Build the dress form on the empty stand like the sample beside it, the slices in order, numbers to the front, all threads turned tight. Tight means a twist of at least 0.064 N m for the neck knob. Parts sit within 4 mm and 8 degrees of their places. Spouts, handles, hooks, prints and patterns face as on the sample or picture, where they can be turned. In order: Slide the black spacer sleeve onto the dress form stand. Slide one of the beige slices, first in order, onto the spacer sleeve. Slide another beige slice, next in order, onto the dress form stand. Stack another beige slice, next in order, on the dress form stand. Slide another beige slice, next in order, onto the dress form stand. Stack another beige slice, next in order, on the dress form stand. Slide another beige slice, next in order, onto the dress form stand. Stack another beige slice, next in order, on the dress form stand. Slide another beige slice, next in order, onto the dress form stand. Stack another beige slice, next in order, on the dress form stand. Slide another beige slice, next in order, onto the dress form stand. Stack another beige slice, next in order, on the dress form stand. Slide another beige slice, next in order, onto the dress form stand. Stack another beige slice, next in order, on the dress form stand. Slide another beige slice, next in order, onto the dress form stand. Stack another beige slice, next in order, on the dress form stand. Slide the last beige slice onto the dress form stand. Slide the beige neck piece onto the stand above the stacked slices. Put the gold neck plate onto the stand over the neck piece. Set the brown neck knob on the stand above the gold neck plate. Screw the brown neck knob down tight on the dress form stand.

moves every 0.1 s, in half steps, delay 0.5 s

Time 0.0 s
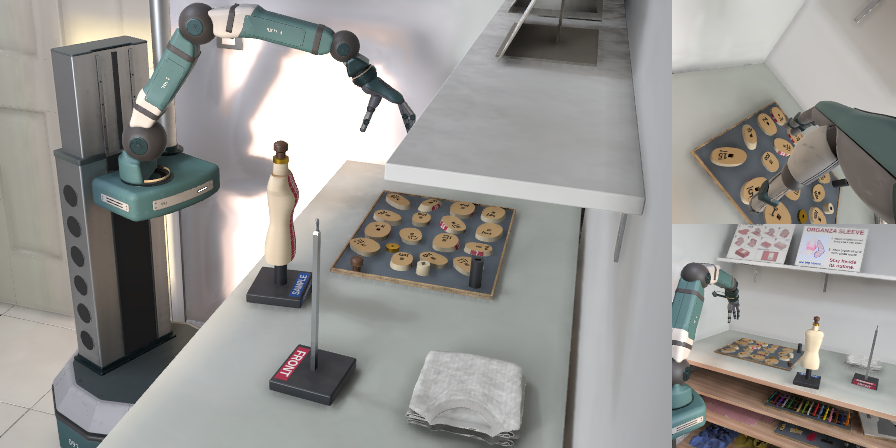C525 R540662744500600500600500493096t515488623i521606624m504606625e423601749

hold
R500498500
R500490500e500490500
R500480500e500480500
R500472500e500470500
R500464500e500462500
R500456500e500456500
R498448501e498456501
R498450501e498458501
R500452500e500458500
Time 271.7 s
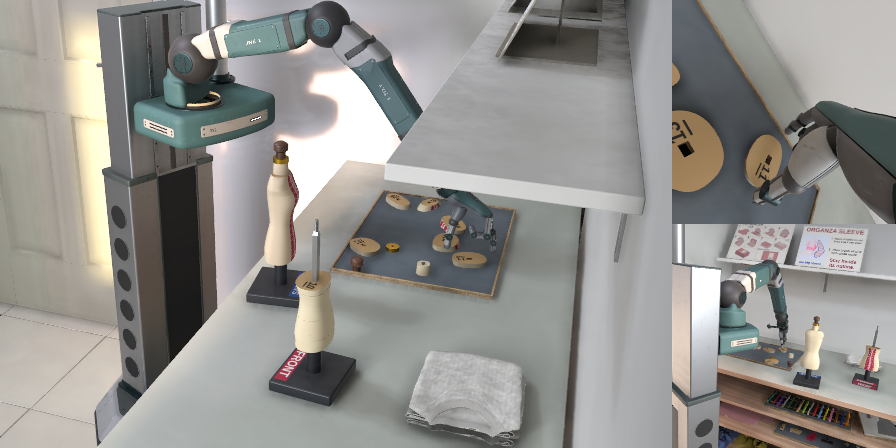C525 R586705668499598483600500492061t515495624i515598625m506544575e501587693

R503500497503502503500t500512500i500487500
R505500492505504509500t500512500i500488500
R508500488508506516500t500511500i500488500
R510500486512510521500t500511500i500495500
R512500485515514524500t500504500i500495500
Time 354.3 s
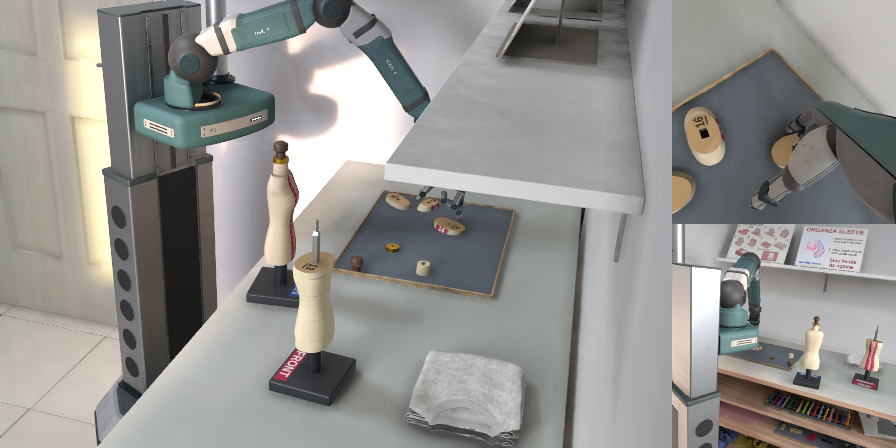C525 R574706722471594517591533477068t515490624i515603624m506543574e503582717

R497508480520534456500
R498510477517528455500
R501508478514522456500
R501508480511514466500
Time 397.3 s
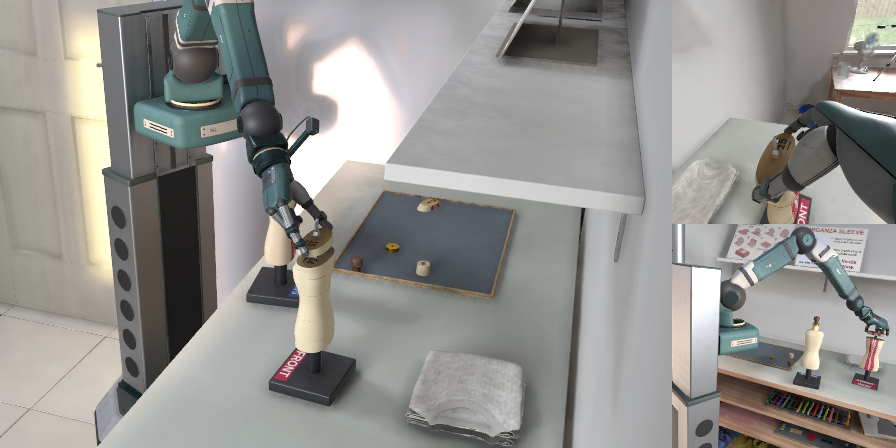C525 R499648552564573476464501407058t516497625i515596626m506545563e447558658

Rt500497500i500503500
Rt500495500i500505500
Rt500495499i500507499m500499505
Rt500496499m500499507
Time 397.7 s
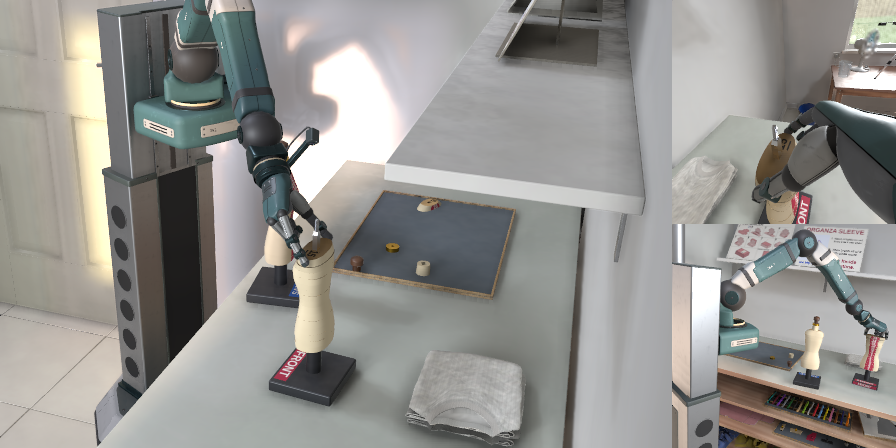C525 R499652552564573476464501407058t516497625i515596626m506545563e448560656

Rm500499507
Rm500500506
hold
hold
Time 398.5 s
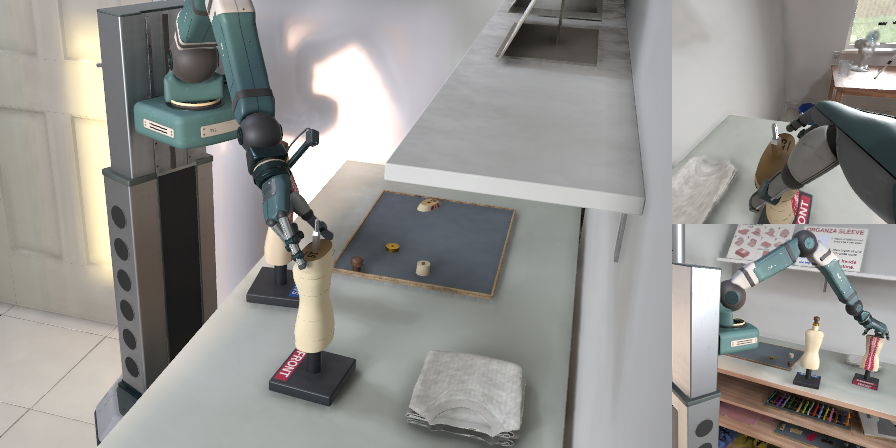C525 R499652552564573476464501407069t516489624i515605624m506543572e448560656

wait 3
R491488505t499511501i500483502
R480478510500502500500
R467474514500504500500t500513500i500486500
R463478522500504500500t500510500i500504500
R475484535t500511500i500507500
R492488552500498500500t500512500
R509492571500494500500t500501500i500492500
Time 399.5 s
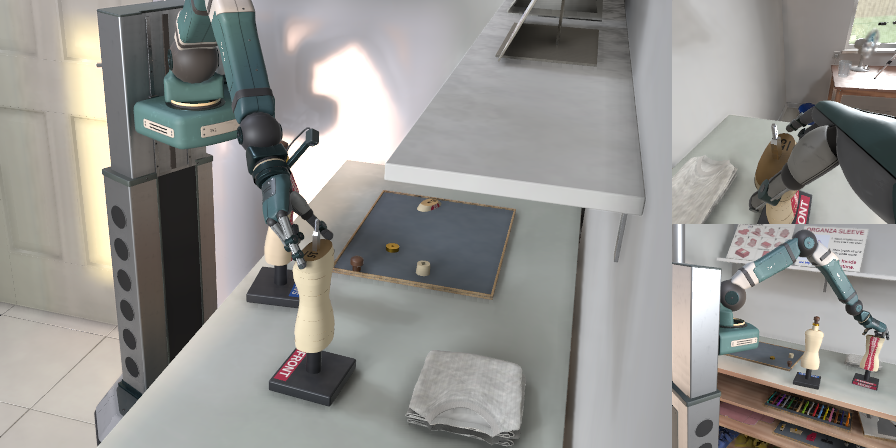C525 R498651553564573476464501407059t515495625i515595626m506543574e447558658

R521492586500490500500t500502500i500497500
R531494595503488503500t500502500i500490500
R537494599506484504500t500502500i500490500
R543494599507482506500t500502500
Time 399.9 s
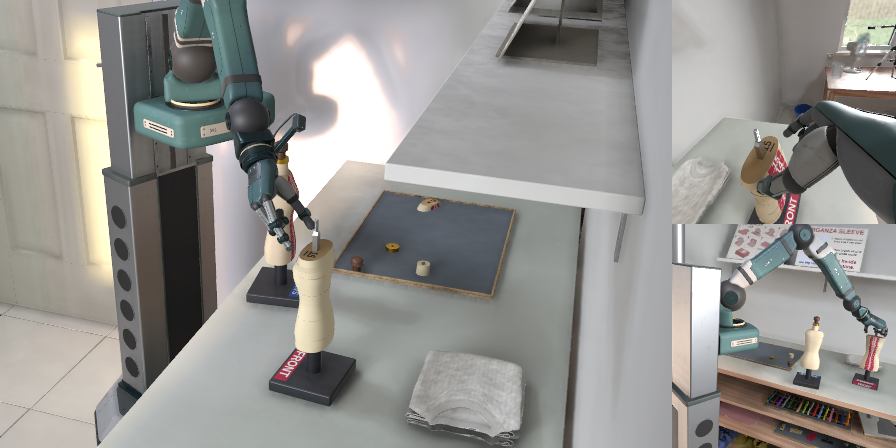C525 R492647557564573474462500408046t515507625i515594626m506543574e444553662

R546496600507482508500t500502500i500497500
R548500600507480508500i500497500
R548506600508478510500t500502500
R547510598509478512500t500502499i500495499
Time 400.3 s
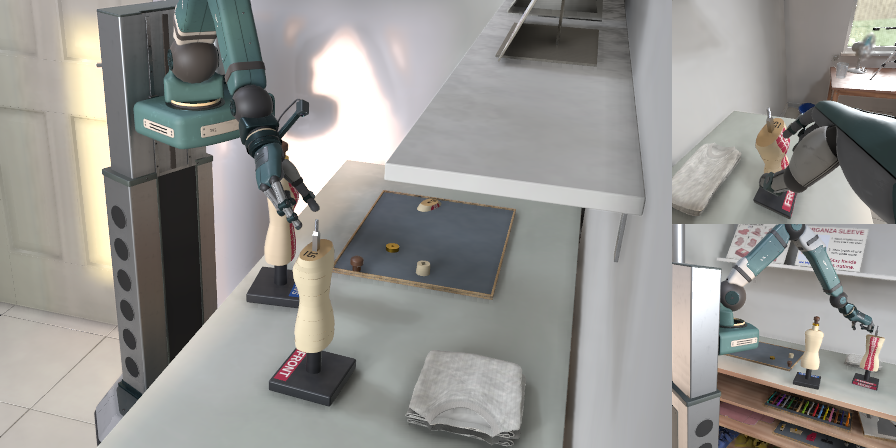C525 R496645577565574479469501405037t515513625i515586626m506543574e444544674

R547514598509476512500t500499500i500498500
R549520597509474514500t500501500
R548524595509474514500i500501500
R548530595507472514500t500501500
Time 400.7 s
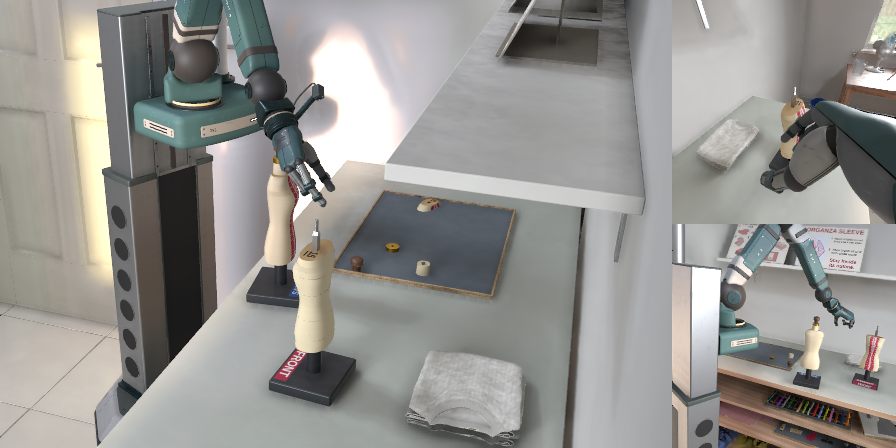C525 R505645599562578492482504402031t515515625i515579626m506543574e445539684

R548534595507470514500
R546538594506470515500
R545542592506468515500
R547546591504468516500
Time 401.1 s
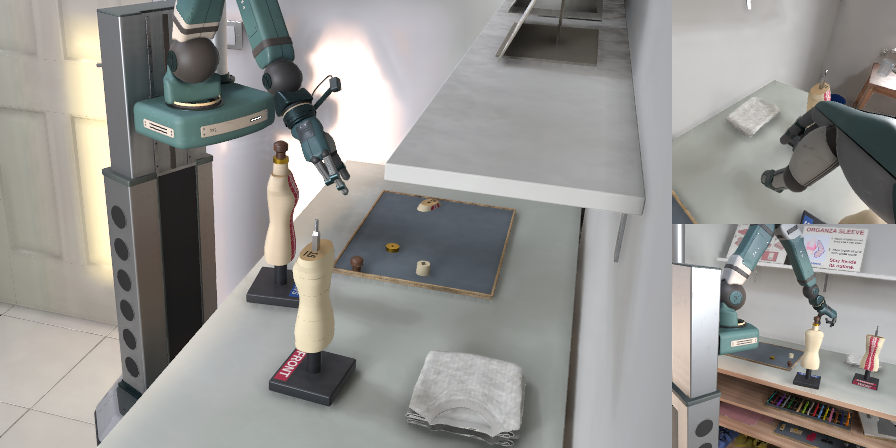C525 R512648617556583505497508400030t515515624i515577626m506543574e446537689

R547548591504466518500
R545548592503464518500
R545546592502464516500
R546544594502462516500
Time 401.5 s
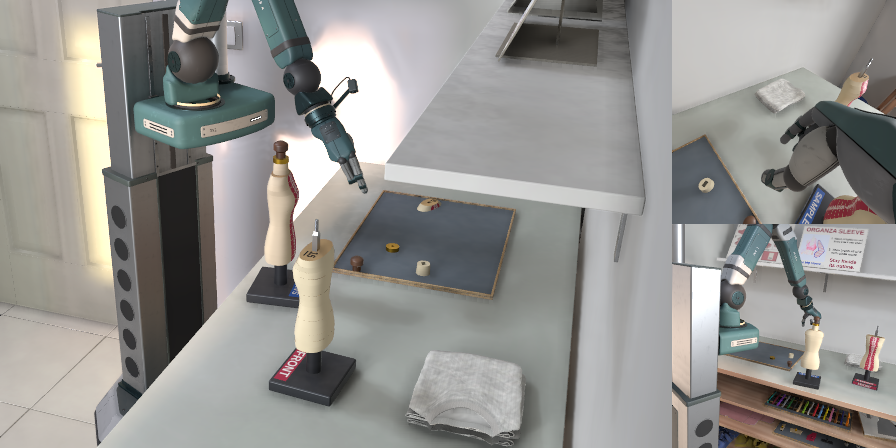C525 R521655637544588520517513402029t515516624i515577625m506543574e450538692

R546542596500460517500
R546540596497458516500
R544538597497456514500
R545536598497454514500
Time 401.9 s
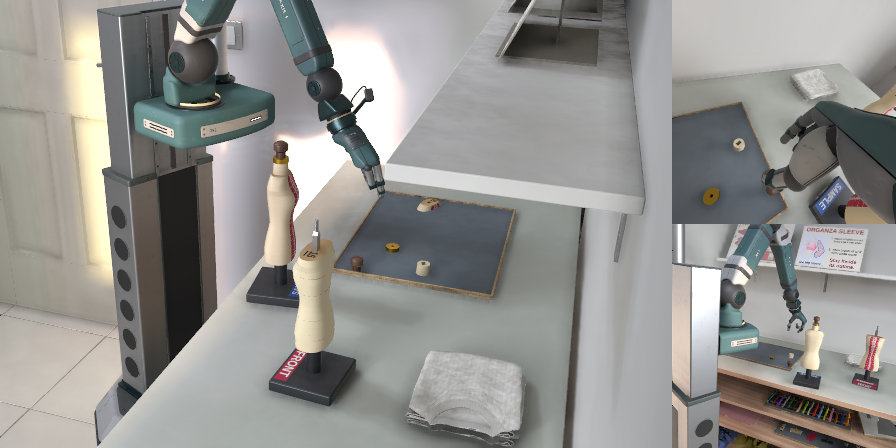C525 R529666656526592531539519410029t515516624i515577625m506543574e460541693

R546534600494454513500
R544532601494454513500
R541530600493454511500
R541526598493452509500
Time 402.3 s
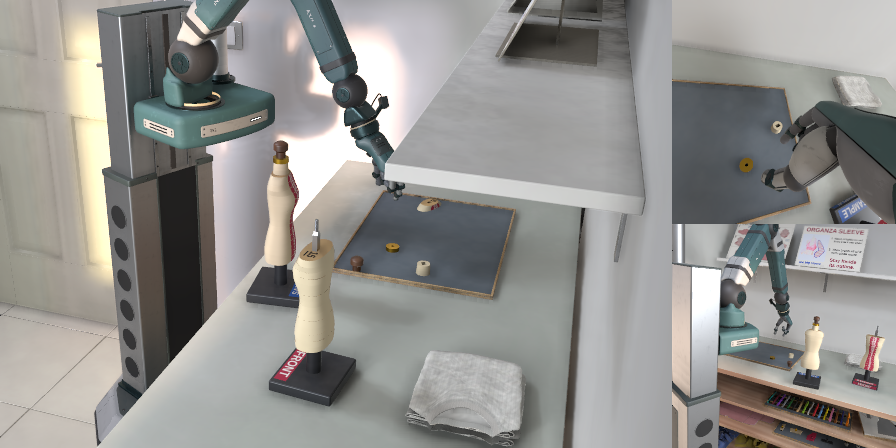C525 R538675676504594535561525425029t515516624i515577625m506543574e470546697

R541524598492452507500
R540524601492452507500
R538524601492452507500
R538528601493452505500
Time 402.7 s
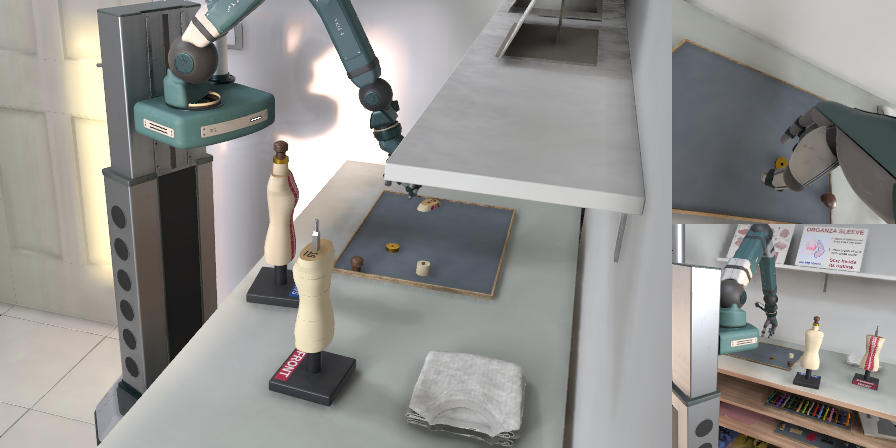C525 R547683696483594529580530448029t515516624i515577625m506543574e481553704

R538530601493454503500
R537534599494460502500
R532538593496468501500
R526542576498480501500
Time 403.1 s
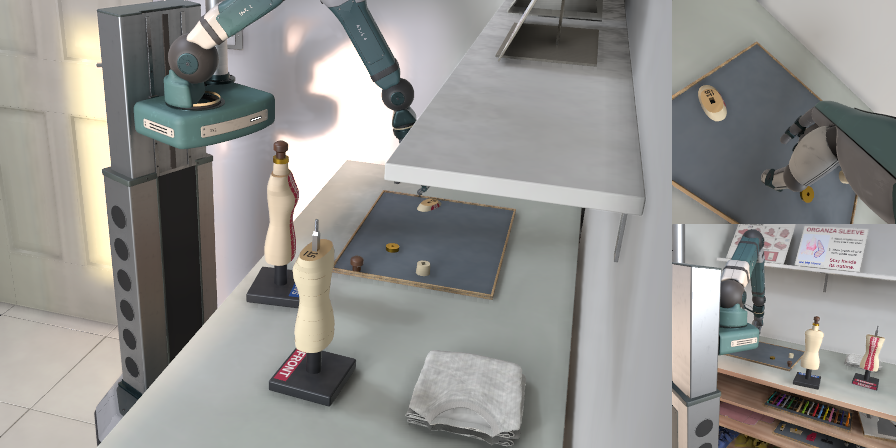C525 R555688716468594515591534478029t515516624i515577625m506543574e489560714

R520540559500488500500
R511536536
R507528519501498497500
R503514507
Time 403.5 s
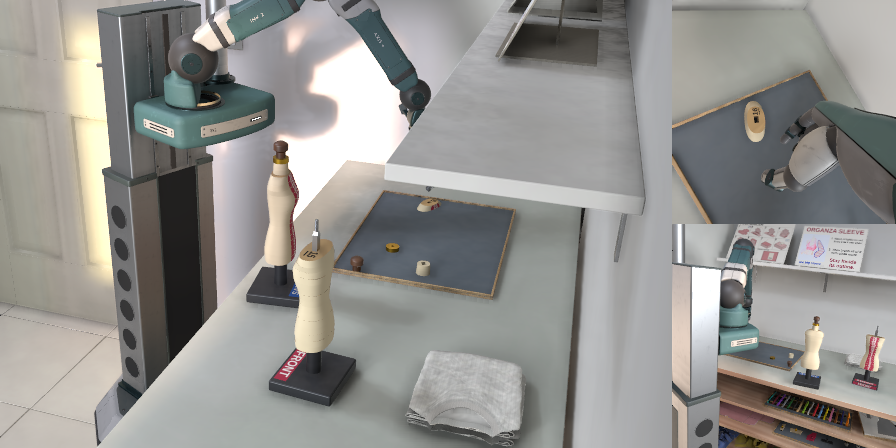C525 R564696739463593496592538510029t515516624i515577625m506543574e498573728

hold
hold
R499500498
hold
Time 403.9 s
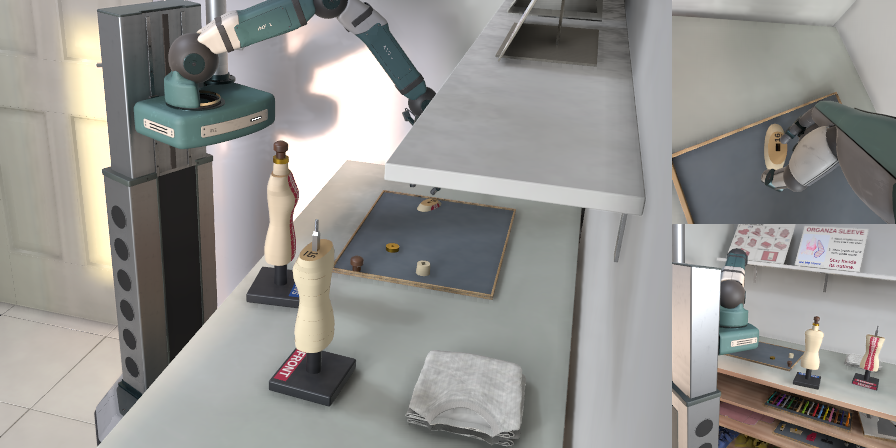C525 R567704749462592493591538517029t515516624i515577625m506543574e501582733

hold
R498498511500498500500
R496498525500494500500
R498500529500494500500
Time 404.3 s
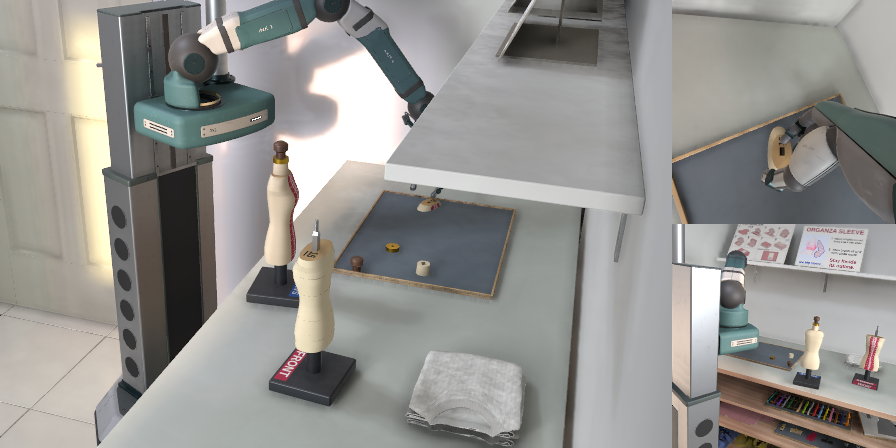C525 R567705750463593493591537518029t515516624i515577625m506543574e501582733

R496504525500496500500
R497512516
R498520507500498500500
R501520502
R500516500
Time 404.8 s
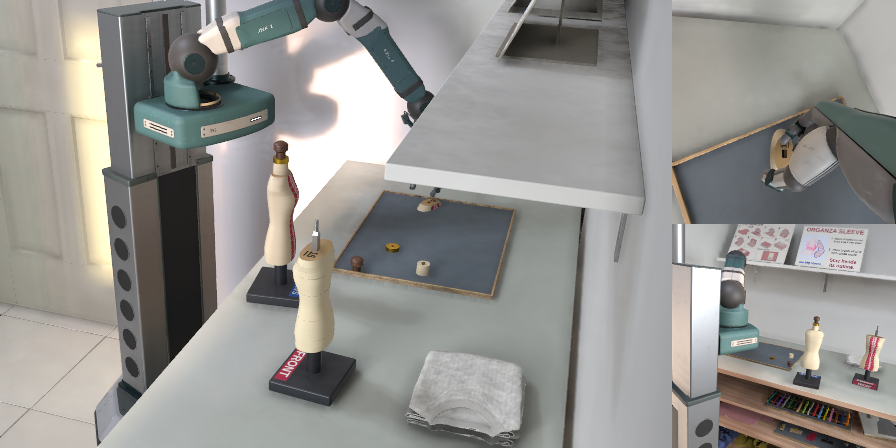C525 R567705752463593492591537519029t515516624i515577625m506543574e501582734

R502508493500502500500
R506502487
R514500480500504500500
R521500475500506500500
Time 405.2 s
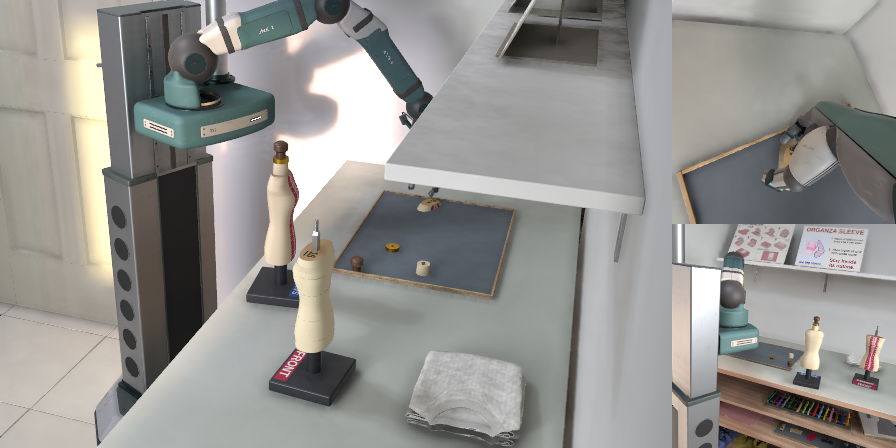C525 R567707756463593491590538521029t515516624i515577625m506543574e501584736

R522500468500508500500
R520500461500508500500
R513500455500508500500
R507500455500508500500
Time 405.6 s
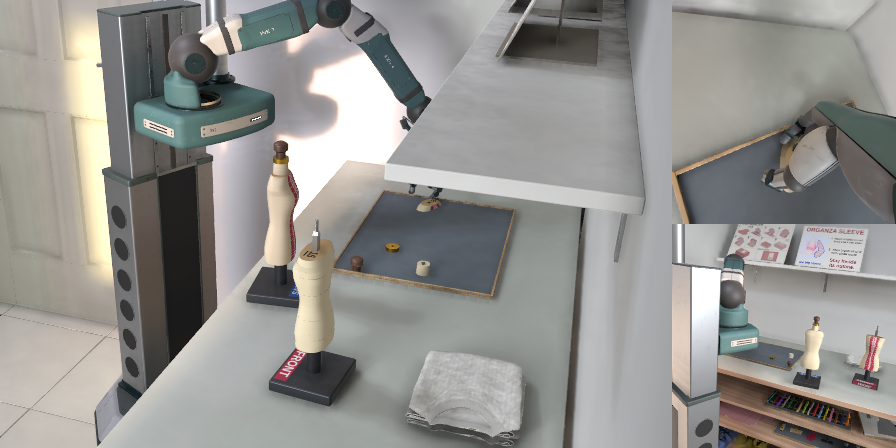C525 R567710754463593492590538521029t515516624i515577625m506543574e502586736

R502500459500508500500
R497500463500506500500
R496500472500504500500
R495498481500504500500
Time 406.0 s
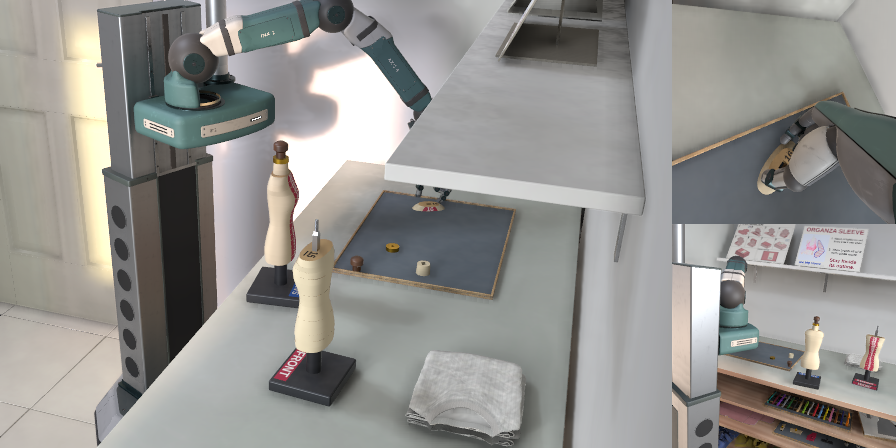C525 R572710747463593494591538515029t515516624i515577625m506543574e504588731

R497486493
R500476500500498500500i500501500
R501478502497492499500
R498488501497484497500
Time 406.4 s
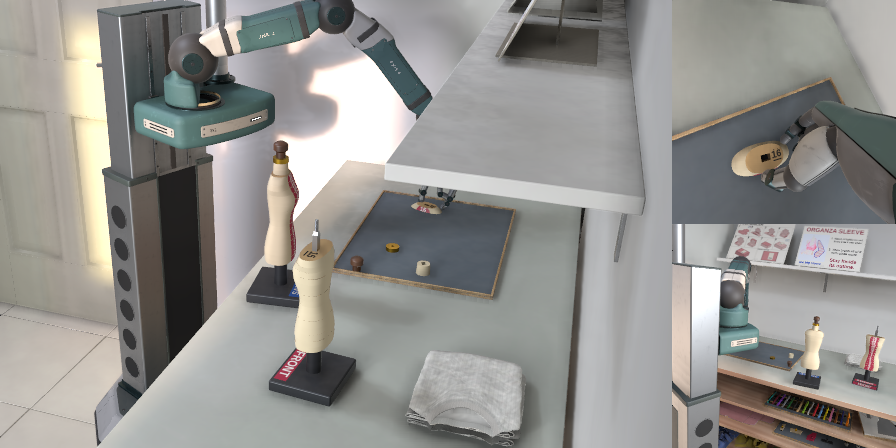C525 R572710740462593496592538511029t515516624i515577625m506543574e504587727

R496494501493470492500
R495496504489460489500
R493498503487454488500
R490498502486452484500
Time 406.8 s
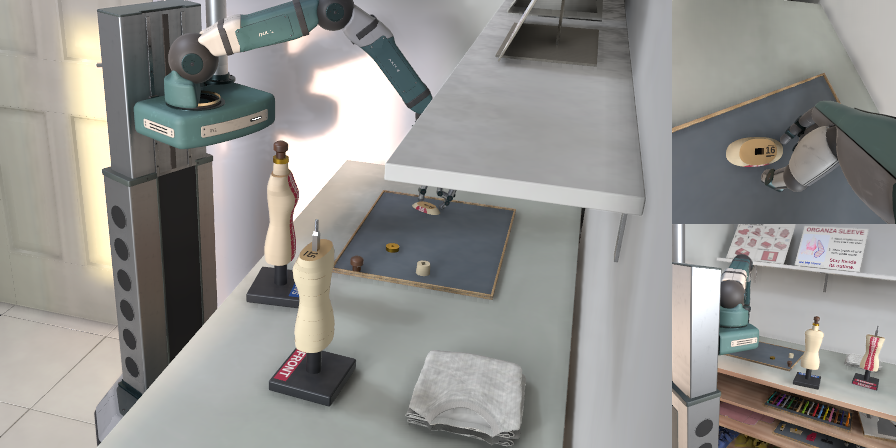C525 R572707737463593496592538510029t515516624i515577625m506543574e503585726

R488498502485452478500
R487498500486454473500
R487500500484458470500
R485500499486462467500
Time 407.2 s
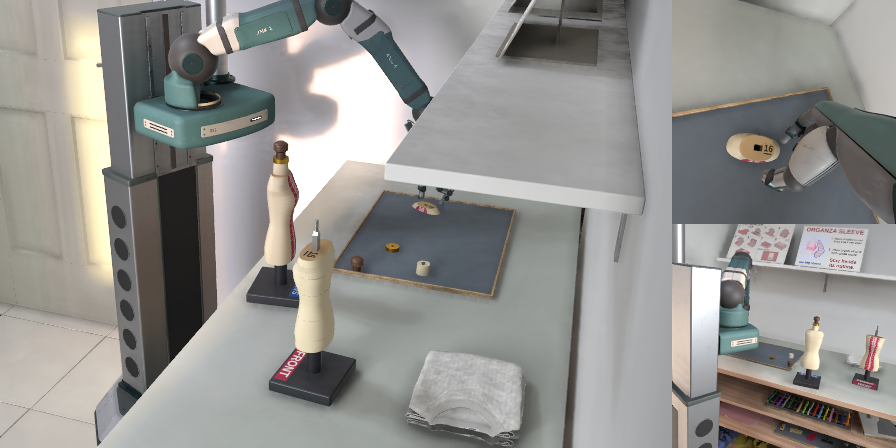C525 R572705737469594484590534527029t515516624i515578625m506543574e502582727

R484500497485466461500
R482502496487472458500
R483502496488478457500
R485502495489482459500
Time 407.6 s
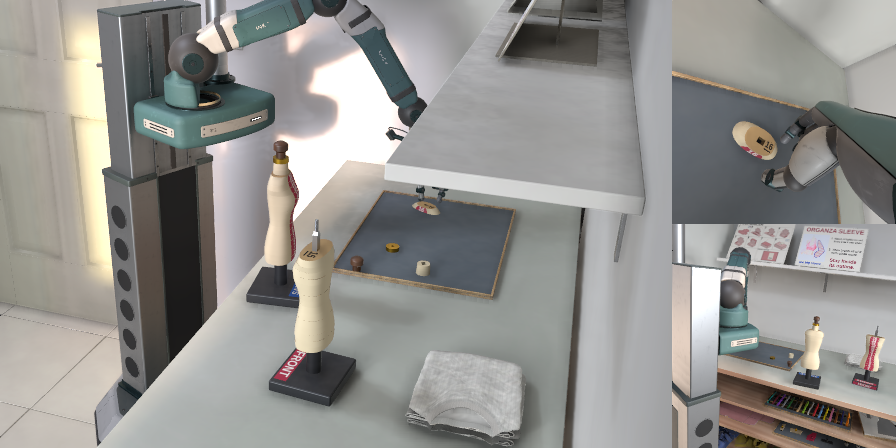C525 R570705737497594465579523557029t515516624i515578625m506543574e499576729

R488502496492488467500
R492502496495494476500
R497500497498496488500
hold
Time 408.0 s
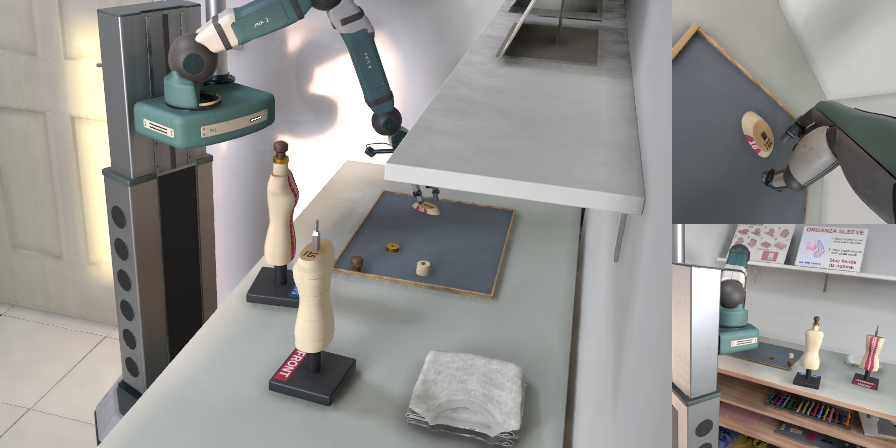C525 R568705736528587459570511571029t515516624i515578625m506543574e498575729

R499500498500500500500
hold
R500500500501500502500i500499500
R499498498502504512500
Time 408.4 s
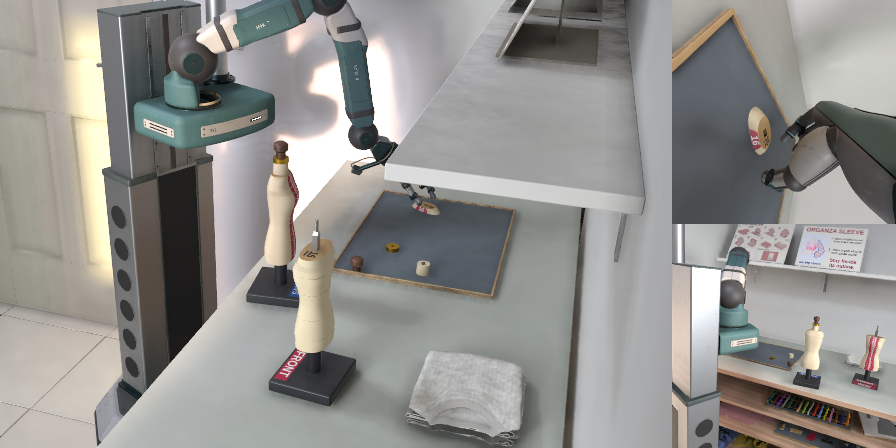C525 R567705736552575458564499577029t515516624i515578625m506543574e500578730

R499498496506508521500
R500498494509516535500
R504496492512522545500
R504494492516528548500
R504496494517536547500
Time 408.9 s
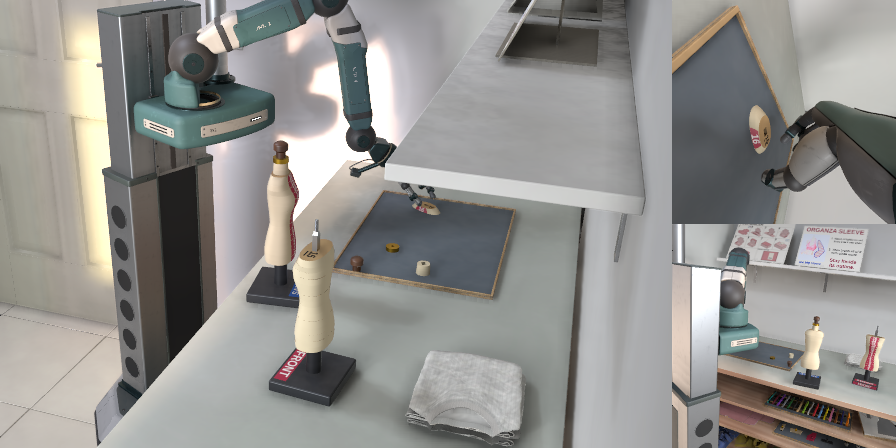C525 R566705735553574458563499577029t515516624i515578625m506543574e500578730

R504498494518542542500
R504500492518544536500
R501500491517548530500
R501500491516552526500
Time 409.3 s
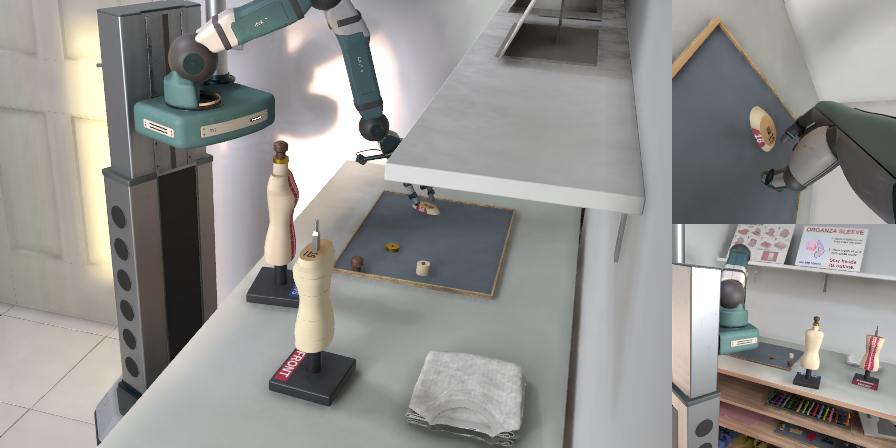C525 R566705734529586459570510571029t515516624i515577625m506543574e498574728

R501502491516554520500
R501504491514552516500
R500502494511544511500
R500502496508532505500
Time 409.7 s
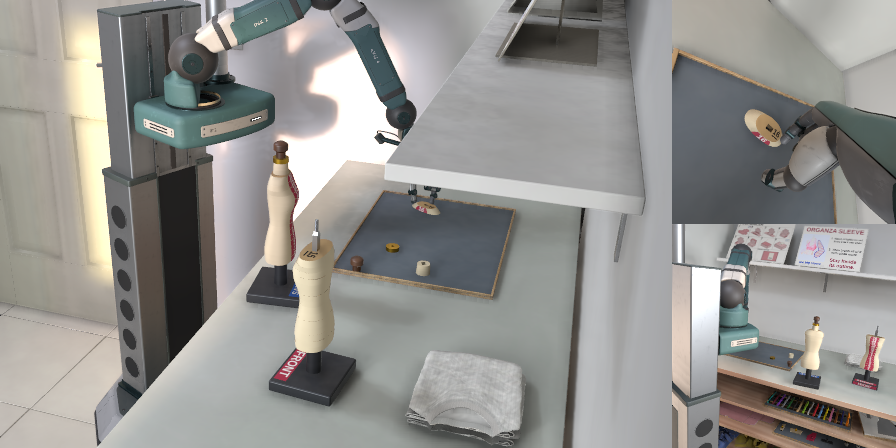C525 R565705733490594468582526550029t515516624i515577625m506543574e499574726

R499510496505518502500
R499518498
R500520500
R500516500
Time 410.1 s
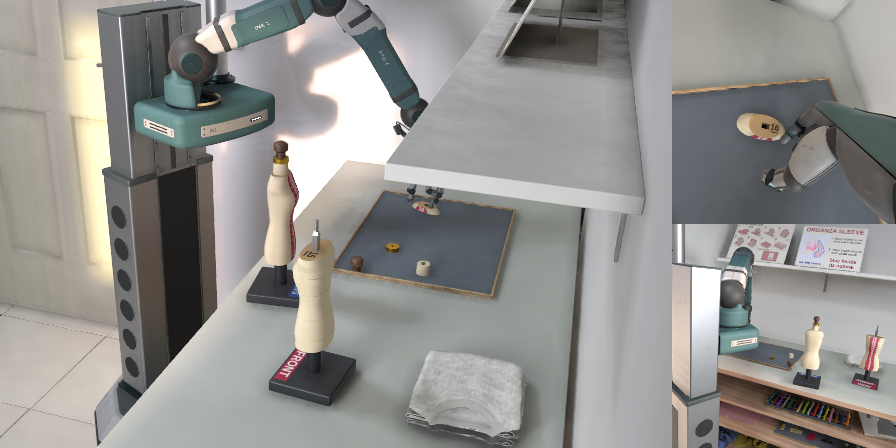C525 R564705732466593488591535520029t515516624i515577625m506543574e500578724

R501510504
R503504507500498500500
R505500509
R507498508500498500500i500501500
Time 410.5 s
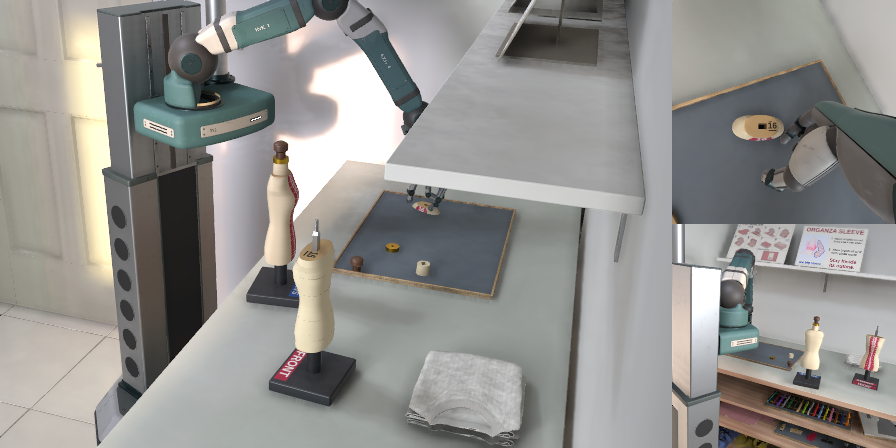C525 R564707732462593498592538506029t515516624i515577625m506543574e501580723

R504486505
R501476502500498500500
R499478503499494498500
R500488504497486497500
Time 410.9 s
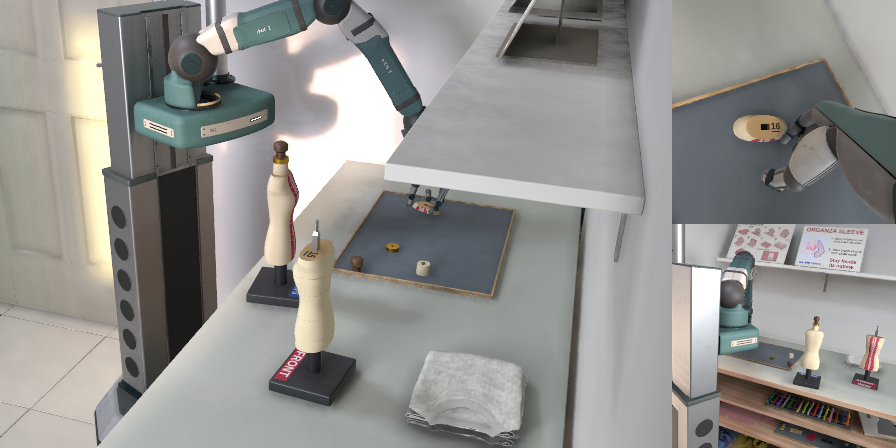C525 R564710733463593497592538507029t515516624i515577625m506543574e502582724

R502496510493474494500
R500500513490462491500
R499500513487454488500
R499500515486450484500
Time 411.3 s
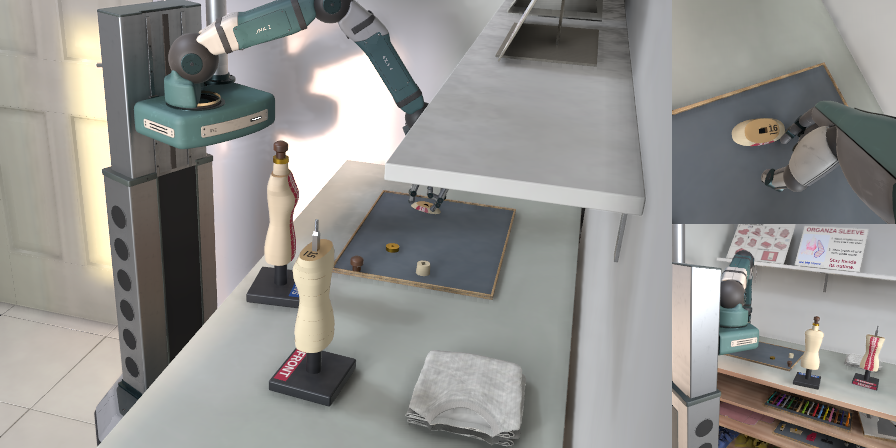C525 R565707734463593497592538508029t515516624i515577625m506543574e502580724

R499502515486450480500
R497502516485452476500
R497502516484454470500
R496502517485458465500
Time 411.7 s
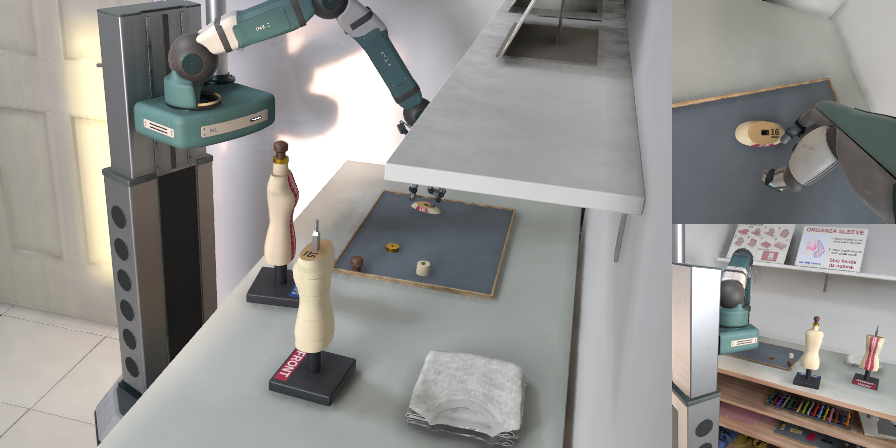C525 R566706735470594484590533527029t515516624i515577625m506543574e500578727

R496504517485462461500
R497506516487468458500
R498508518488474457500
R498508518491478459500
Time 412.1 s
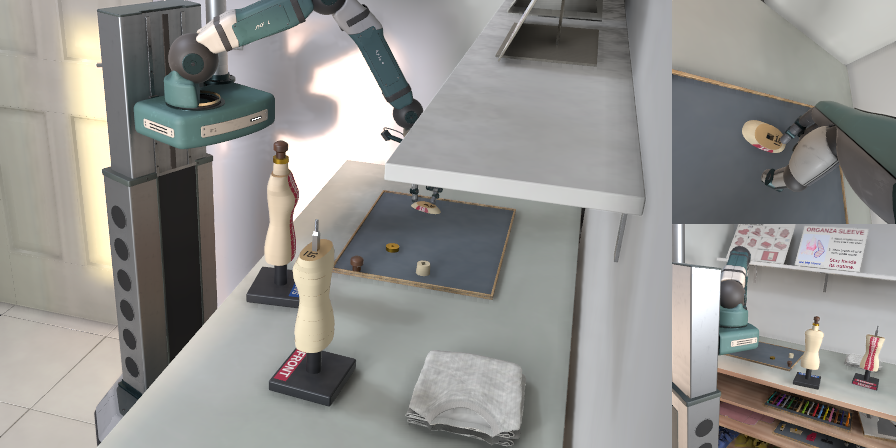C525 R566706738491594468581526552029t515516624i515578625m506543574e499576729

R499506515494484466500
R500504511496490478500
R502500506498496490500
R501500502
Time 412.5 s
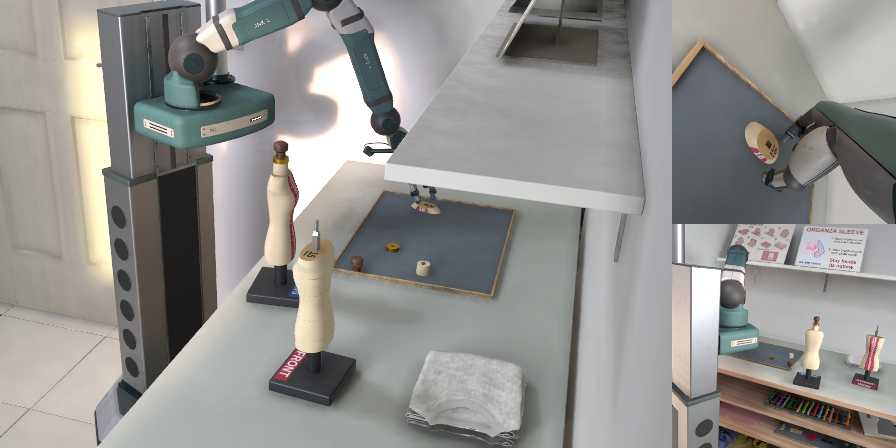C525 R567706741527588460568511572029t515516624i515578625m506543574e498576732

hold
hold
R497504497
R496508495502502499500
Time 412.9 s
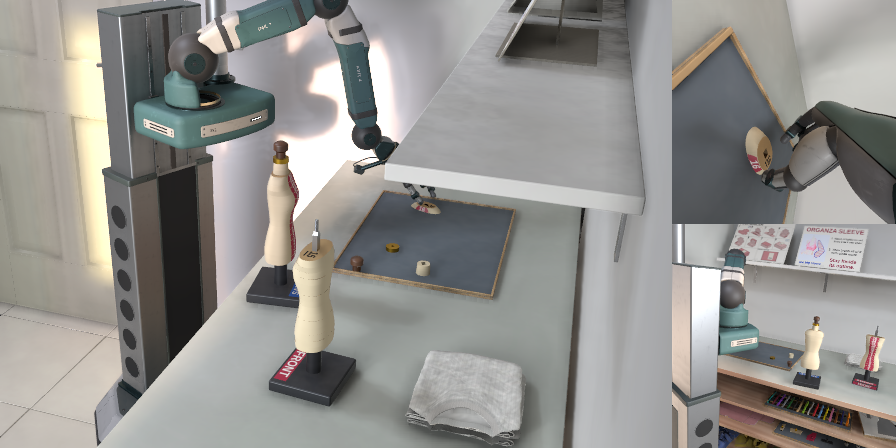C525 R568707744552576461560500580029t515516624i515578625m506543574e500581734

R499516496503502501500
R499520498503502503500
R500520500
R500514500500500500500
R500508500
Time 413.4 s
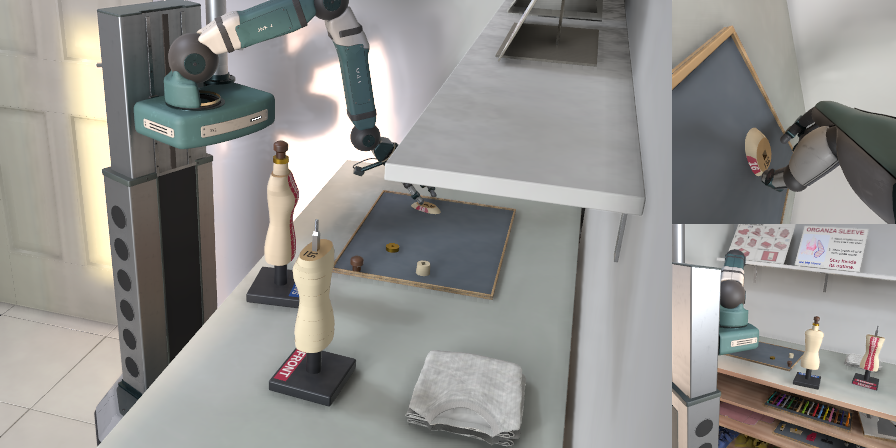C525 R568708744553575461560499580029t515516624i515578625m506543574e501582734

hold
hold
Rt500505500i500495500
hold
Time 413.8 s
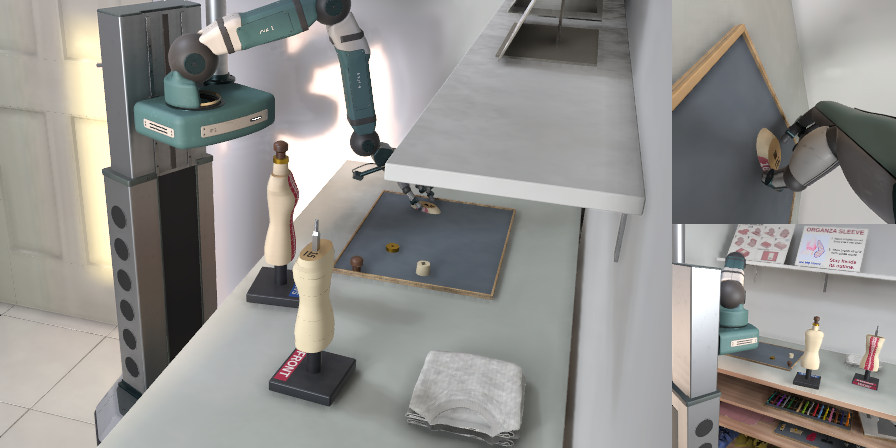C525 R568712744551577461561499579029t515516624i515578625m506543574e502584734

Rt500505500i500495500
Rt500504500i500495500
Rt500504500i500495500
Rt500501500i500499500
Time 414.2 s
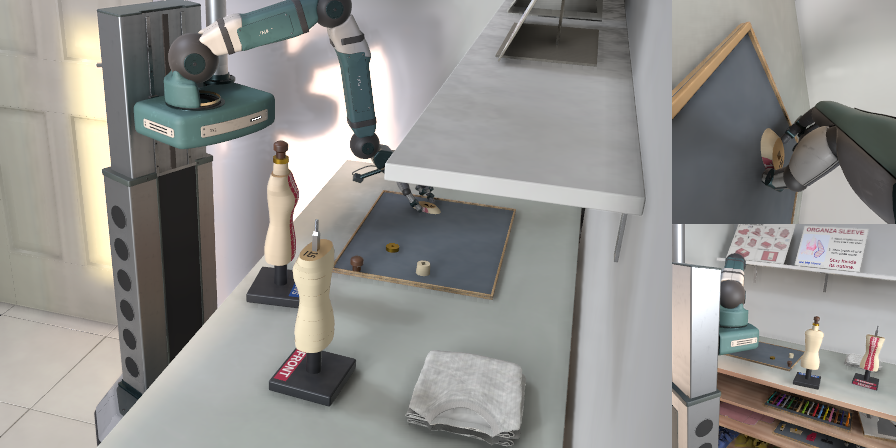C525 R568713744552576461561499579028t515517624i515577625m506543574e502585734

Rt501504499i501496499m500500499
Rm500500497
Rt500506499i500494499
R500494500t500506499m500500497
R500488500m500500497
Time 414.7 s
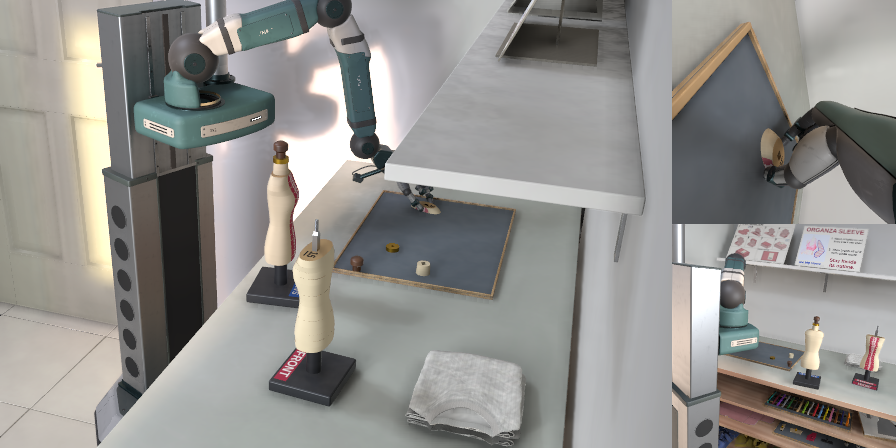C525 R568713744552576461561499579021t515521624i516571625m506543573e502585734

R500482500m500500497
R500478500m500500497
R500478500m500501498
R500480500
R499488498
R499496498
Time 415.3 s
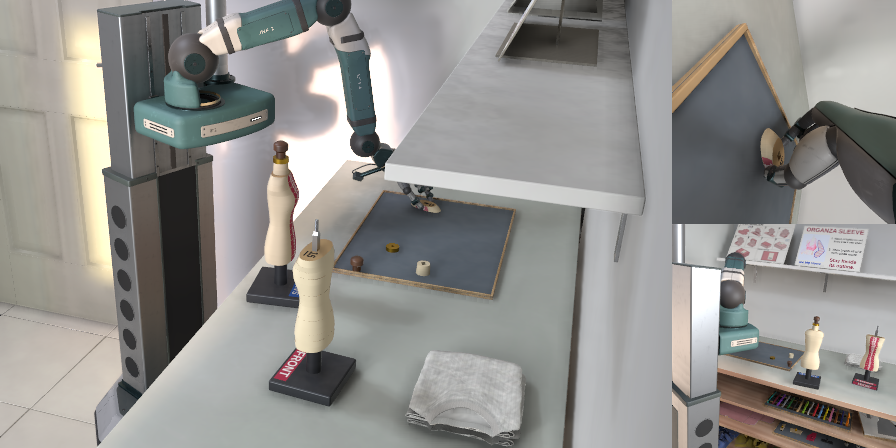C525 R568710744552576461561499579020t515522624i515571625m506543569e501583734

hold
hold
R499484498
R498468494500502500500
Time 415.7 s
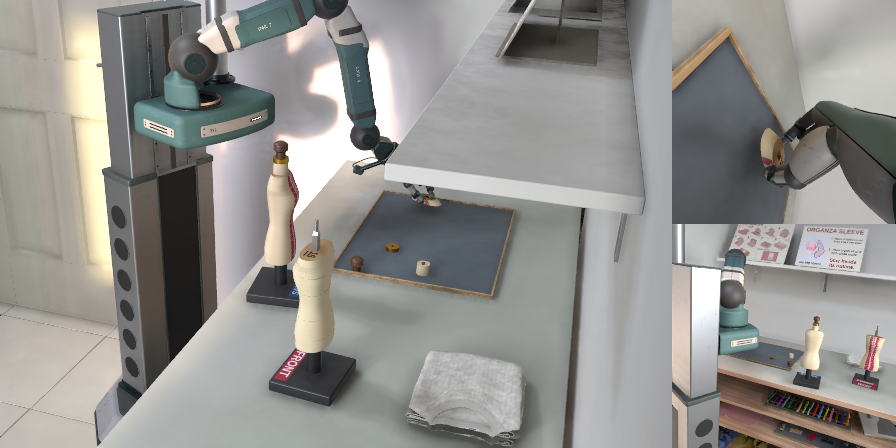C525 R568707744552576461561499579020t515522624i515571625m506544567e500580734

R493450481500504500500
R489440466500506500500
R484436446500510500500
R477436427500514500500
R472442414500516500500
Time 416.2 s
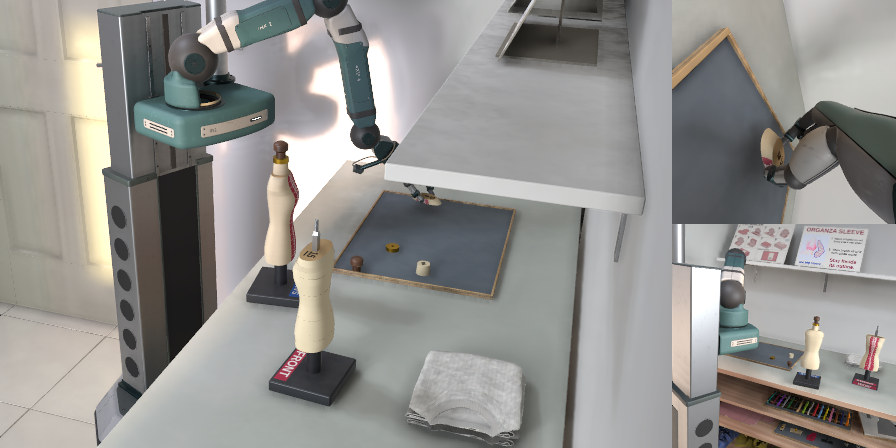C525 R568705743552576461561499579020t515522624i515571625m506544567e500579734

R470450407500518500500
R470458402500520500500
R469464400498520501500
R469466399498522501500
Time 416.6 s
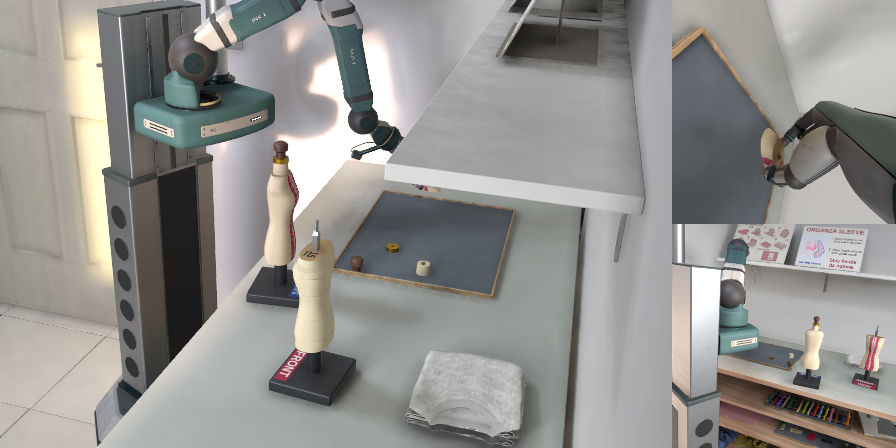C525 R565692735549576458566499575020t515522624i515571625m506544567e492565727

R469466399500522500500
R469466399500522500500
R469466399498522501500
R469466399498522501500
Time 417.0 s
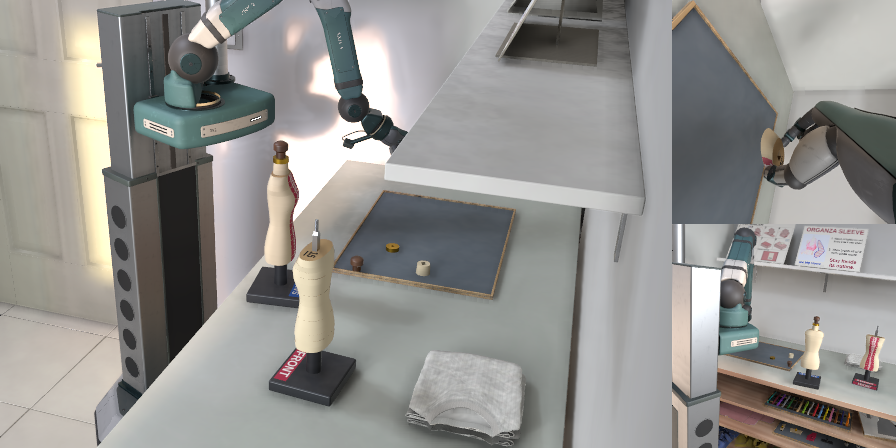C525 R558681716543576452575498566020t515522624i515571625m506544567e485555718

R469466399500524500500
R469466399500524500500
R469466399498524501500
R468466397498522501500
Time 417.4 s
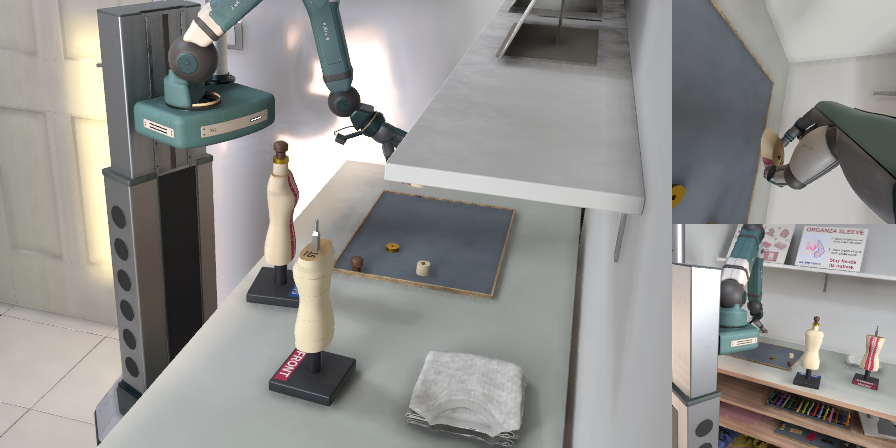C525 R552675697536576447584498555020t515522624i515571625m506544567e479550711

R468466397498524501500
R467466399500524500500
R467466399500522500500
R467464399498522501500
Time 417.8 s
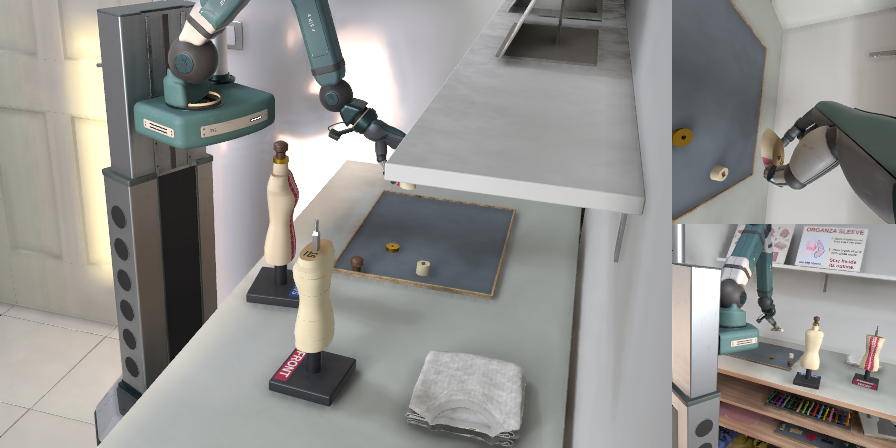C525 R544667674526576441593498538020t515522624i515571625m506544567e469544702

R467466399498522501500
R466466397498522501500
R467466399498520501500
R467466399500520500500
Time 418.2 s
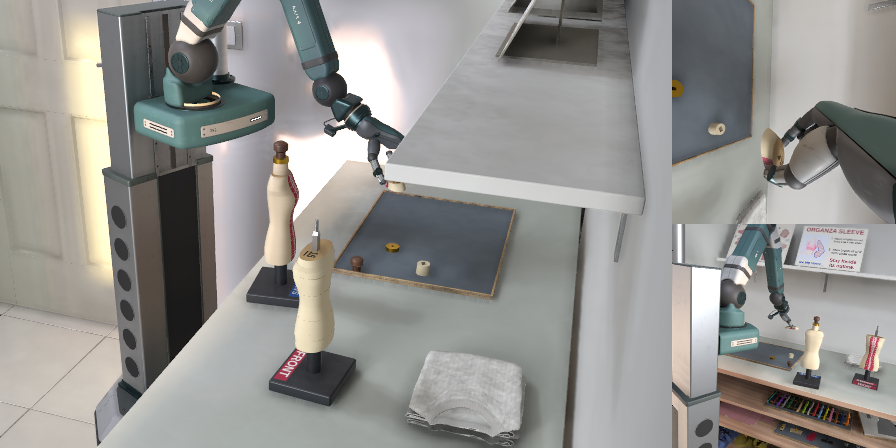C525 R537660653515576437598498522020t515522624i515571625m506544567e462541697

R467466399500520500500
R467466399498520501500
R465466400498518501500
R465466400498518501500
